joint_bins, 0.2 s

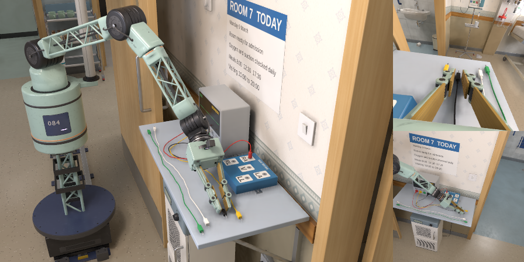R joints -33 66 76 -118 33 -38, 1105 513 29, 87 -1 -50, -1 -100 0, 21. Torso joints 214. Camera 2124 82 883, -84 28 -46, 33 94 -2

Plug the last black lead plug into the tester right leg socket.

128 128 128 128 128 128 0 128
